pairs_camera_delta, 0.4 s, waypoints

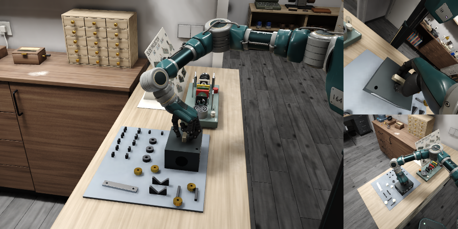R 45 67 1097, -3 88 48, 99 10 -12, 28, tips 15 25 125, 23 68 125, 6 69 126, -10 40 66, -22 39 59. Base. Camera 695, 2 -87 -49

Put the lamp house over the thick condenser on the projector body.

position x=+0 y=+0 z=+0 grip=-17 thumb thumb_x=+0 thumb_y=+9 thumb_z=+0 index index_x=+0 index_y=-9 index_z=+1 middle middle_x=+0 middle_y=-10 middle_z=+0 ring ring_x=+0 ring_y=+0 ring_z=+0 little little_x=+0 little_y=+0 little_z=+0 | base forward=+0 left=+0 turn_left=+0.0
